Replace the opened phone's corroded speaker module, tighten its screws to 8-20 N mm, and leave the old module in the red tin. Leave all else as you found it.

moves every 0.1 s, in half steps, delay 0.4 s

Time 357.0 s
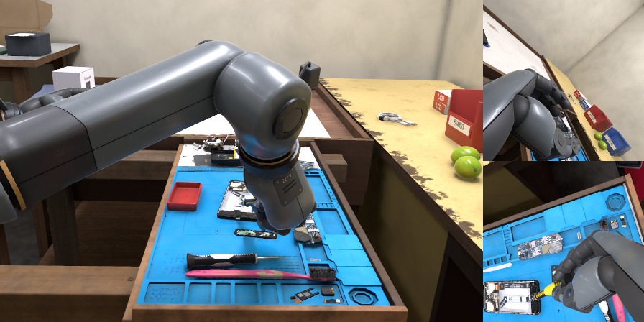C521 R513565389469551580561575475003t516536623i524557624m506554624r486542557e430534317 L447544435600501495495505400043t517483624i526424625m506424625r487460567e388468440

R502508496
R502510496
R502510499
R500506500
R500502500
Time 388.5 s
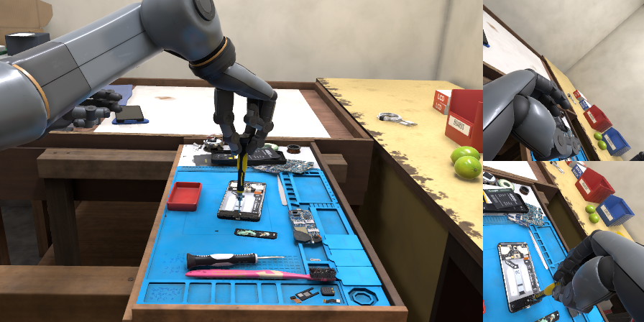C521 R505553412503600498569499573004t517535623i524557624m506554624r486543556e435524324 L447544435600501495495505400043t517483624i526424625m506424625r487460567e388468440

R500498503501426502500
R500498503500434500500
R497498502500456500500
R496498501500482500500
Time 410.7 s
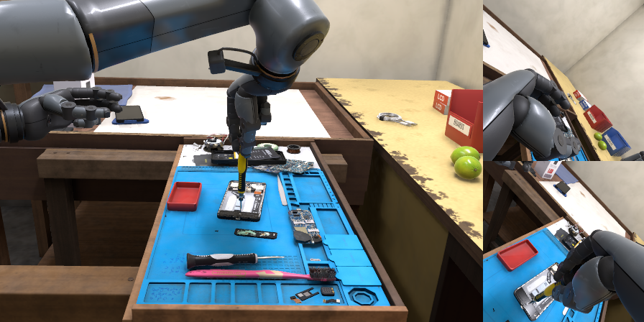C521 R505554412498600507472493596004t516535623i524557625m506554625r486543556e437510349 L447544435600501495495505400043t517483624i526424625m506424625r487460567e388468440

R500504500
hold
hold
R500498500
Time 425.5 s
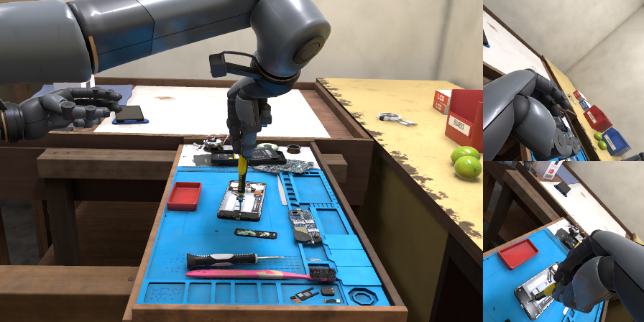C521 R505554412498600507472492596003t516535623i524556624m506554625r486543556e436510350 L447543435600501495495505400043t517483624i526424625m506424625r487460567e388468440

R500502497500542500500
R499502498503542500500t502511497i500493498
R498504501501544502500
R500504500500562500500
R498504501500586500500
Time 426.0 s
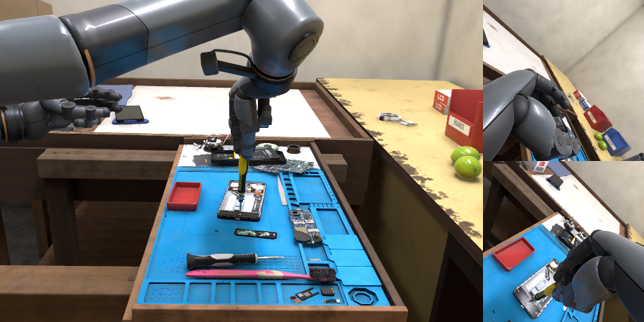C521 R505554412499600507488493599003t516535623i524556624m506554625r486543556e436520340 L447544435600501495495505400043t517483624i526424625m506424625r487460567e388468440

R497504502500602500500
R497504502502606499500
R498504504502608499500
R498504507502610499500
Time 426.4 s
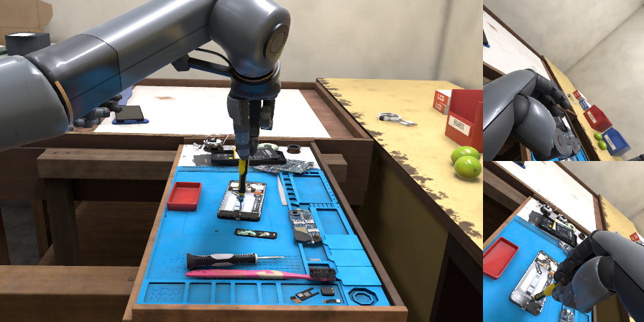C521 R505554412502600507528493596004t516535623i524556625m506554625r486543556e433529328 L447544435600501495495505400043t517483624i526424625m506424625r487460567e388468440

R498504504500612500500
R498504504500614500500
R497504505500614500500e498478604
R497504505499612498500
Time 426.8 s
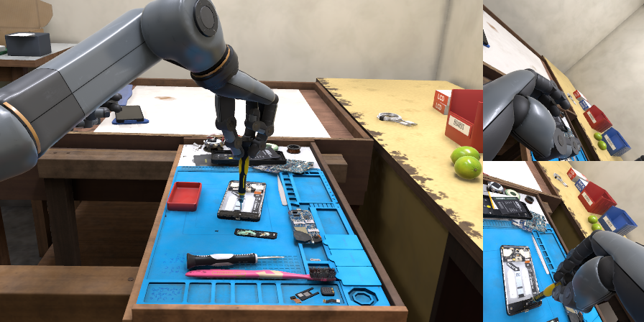C521 R505554412506600504588493548004t516535623i524556625m506554625r486543556e431536330 L447544435600501495495505400043t517483624i526424625m506424625r487460567e388468440

R497504502497602500500
R495504504498584501500e487440597
R497504502498570501500e489428583
R499504498497560500500e481428579
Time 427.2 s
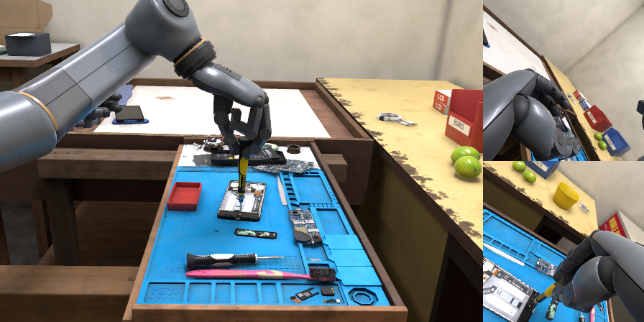C521 R505554413507600499594493468004t516535623i524556625m506554625r486543556e430532351 L447544435600501495495505400043t517483624i526424625m506424625r487460567e388468440

R499502498500536500500
R500502500500514500500
hold
hold
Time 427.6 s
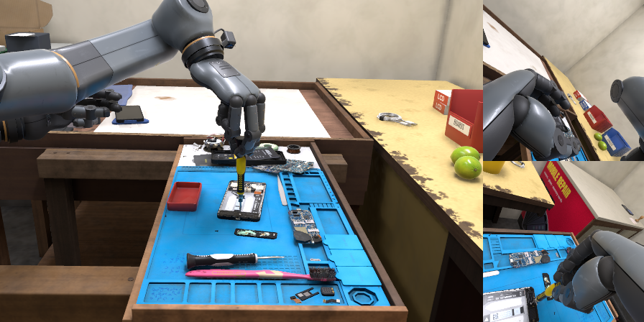C521 R504554413505600495560493420004t516535623i524556625m506554625r486543556e426518370 L447544435600501495495505400043t517483624i526424625m506424625r487460567e388468440

R500496500
R500492500500494500500
R500492500500472500500
R498496497500450500500e519566431
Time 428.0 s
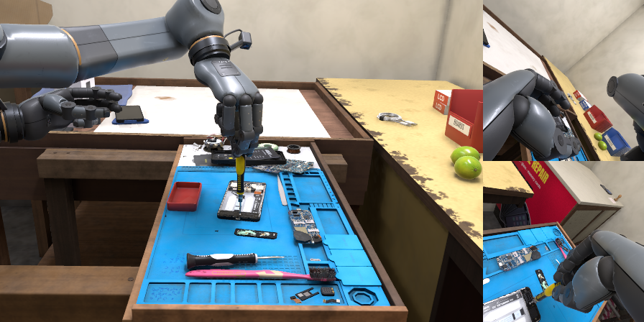C521 R504554413504600494550493414004t516535623i524556625m506554625r486543556e425516373 L447544435600501495495505400043t517483624i526424625m506424625r487460567e388468440

R498498494500440500500e508576430
R499498496500426500500
R499500496500406500500e507562400
R498500494500394500500
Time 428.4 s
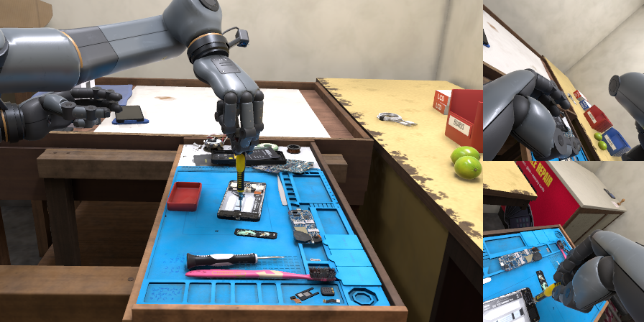C521 R504553413505600494562492422004t516535623i524556625m506554625r486543556e428523365 L447544435600501495495505400043t517483624i526424625m506424625r487460567e388468440

R499500493500390500500
R500500497500388500500
R502500499500388500500e505498417
R502500499501388502500
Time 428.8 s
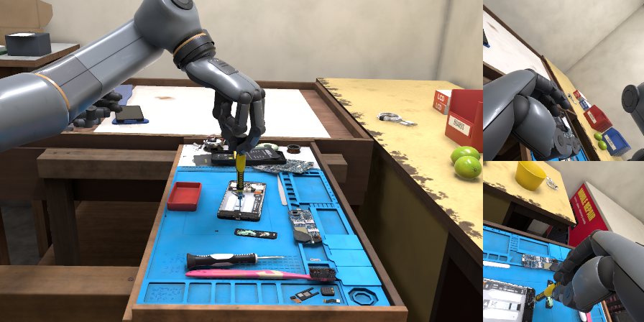C521 R504553412507600498595493471004t516535623i524556625m506554625r486543556e429536345 L447544435600501495495505400043t517483624i526424625m506424625r487460567e388468440

R503498498501388502500
R506498501503388500500
R508498501501390502500
R505496503501404502500
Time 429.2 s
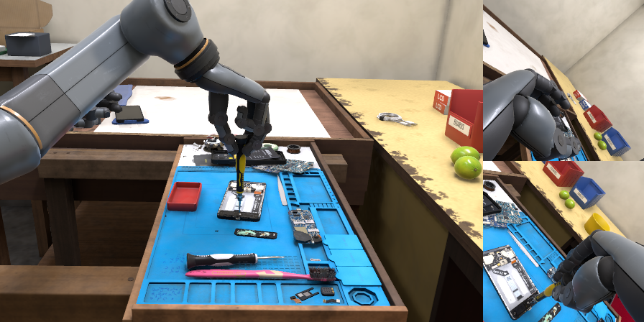C521 R504554411506600502586493551004t516535623i524556625m506554625r486543556e430536327 L447544435600501495495505400043t517483624i526424625m506424625r487460567e388468440

R502496506504428502500
R501498504501448502500
R501498502500456500500
R501498502500458500500
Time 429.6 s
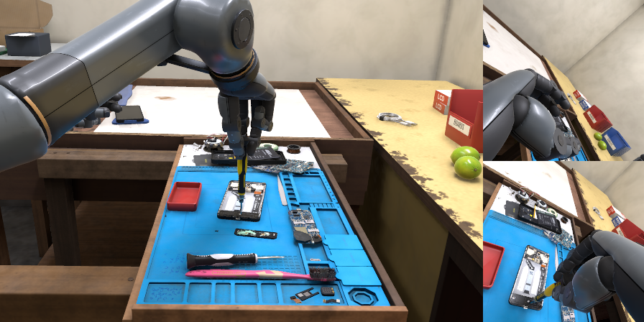C521 R505554411502600506523494597004t516535623i524556625m506554625r486543556e435526331 L447544435600501495495505400043t517483624i526424625m506424625r487460567e388468440

R501498502500464500500
R498498501
hold
hold
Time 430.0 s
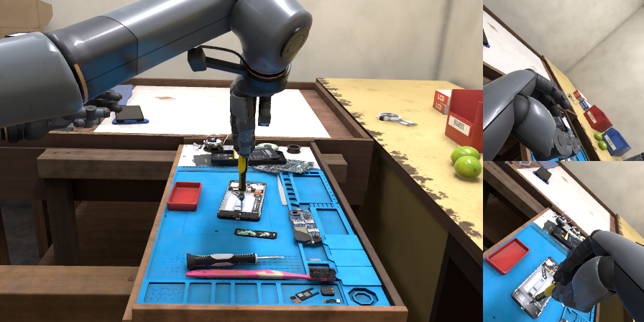C521 R505553412498600507484492598004t516535623i524556625m506554625r486543556e437515345 L447544435600501495495505400043t517483624i526424625m506424625r487460567e388468440

hold
hold
R498502501
R496504501
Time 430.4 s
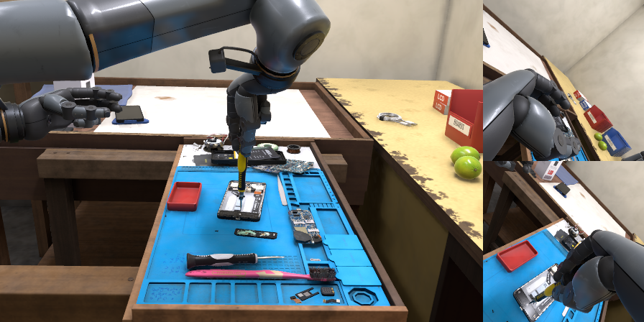C521 R505553412497600507472492596004t516535623i524556625m506554625r486543556e436510350 L447544435600501495495505400043t517483624i526424625m506424625r487460567e388468440

hold
hold
Rt503511497
hold
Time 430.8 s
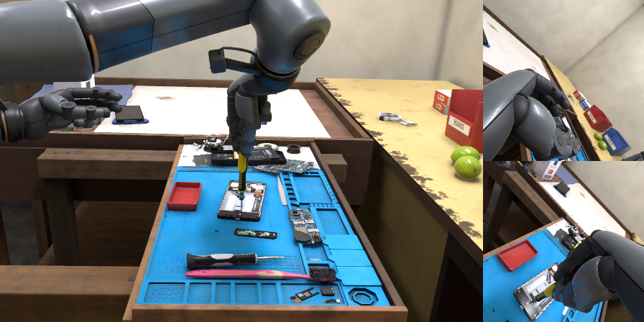C521 R505554412497600507472493596004t516535623i524556625m506554625r486543556e436511349 L447544435600501495495505400043t517483624i526424625m506424625r487460567e388468440

hold
hold
hold
hold
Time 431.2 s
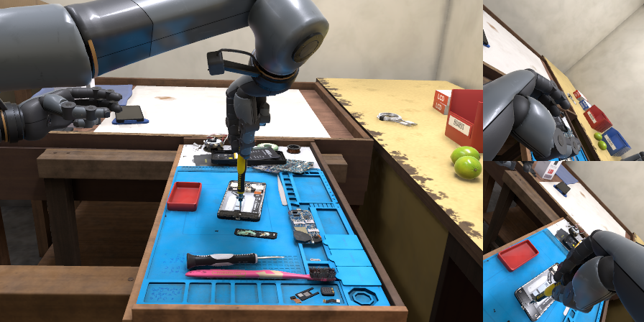C521 R504554412497600507472492596004t517535623i524556625m506554625r486543556e436512349 L447544435600501495495505400043t517483624i526424625m506424625r487460567e388468440

R499500498
hold
R500498497
hold
hold
